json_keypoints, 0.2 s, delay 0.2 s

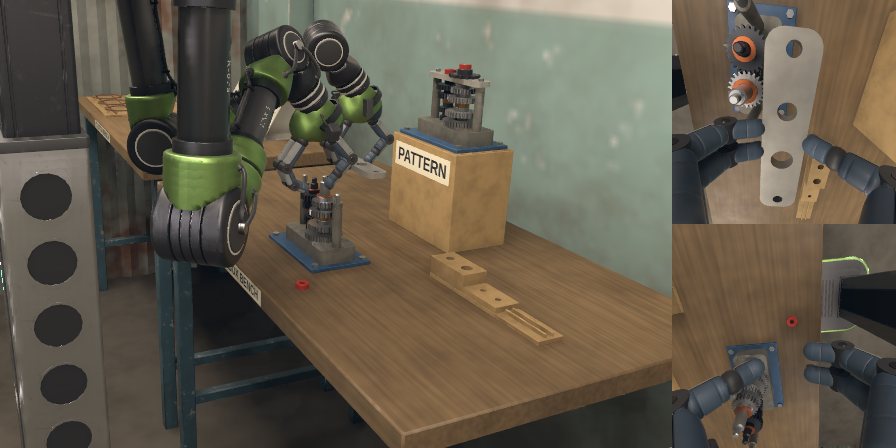R 309 -37 177, 1 0 -100, -100 -1 -1, 33, tips 0 -26 129, 12 25 131, -12 25 131. L 446 77 178, 0 -1 -100, 100 0 0, 32, tips 0 25 128, 12 -24 129, -12 -24 130. Base. Camera -205 -1123 529, 43 84 -32, 90 -44 3
{"right": {"points": [308.0, -36.7, 297.3, 335.3, -36.5, 177.4, 282.0, -36.9, 177.1], "thumb": [0.0, -25.7, 129.4], "index": [11.5, 24.8, 130.6], "middle": [-11.5, 24.6, 130.8]}, "left": {"points": [446.2, 77.5, 297.6, 472.4, 76.7, 177.6, 420.4, 76.6, 177.6], "thumb": [0.0, 24.6, 128.2], "index": [11.5, -24.4, 129.4], "middle": [-11.5, -24.5, 130.0]}, "base": [0.0, 0.0, 0.000]}

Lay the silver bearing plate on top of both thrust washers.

{"right": {"points": [307.9, -36.2, 297.3, 335.4, -36.3, 177.5, 281.7, -36.8, 177.2], "thumb": [0.0, -26.2, 129.7], "index": [11.5, 24.9, 130.5], "middle": [-11.5, 25.0, 130.7]}, "left": {"points": [446.4, 77.8, 298.1, 465.2, 76.6, 178.2, 427.9, 76.5, 178.1], "thumb": [0.0, 10.1, 121.7], "index": [11.5, -11.8, 123.8], "middle": [-11.5, -12.6, 124.9]}, "base": [-15.9, 47.9, 0.000]}
